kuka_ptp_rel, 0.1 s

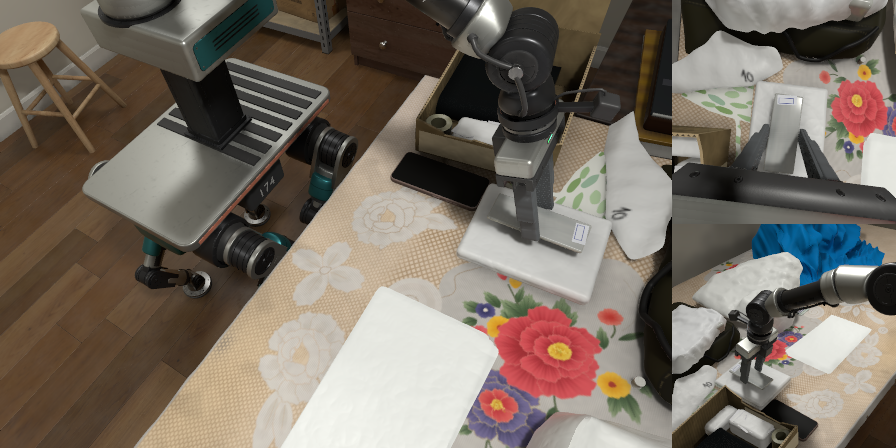R joints -82 75 21 47 -26 45 10, 18 752 806, 0 28 -96, 100 1 0, 54. Torso joints 215. Camera 508 784 1404, -45 -39 -80, -53 84 -11

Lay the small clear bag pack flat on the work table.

PTP_REL {A1 0.57, A2 -3.85, A3 -2.50, A4 6.09, A5 0.53, A6 -2.31, A7 6.27}
GRIP(51.0)
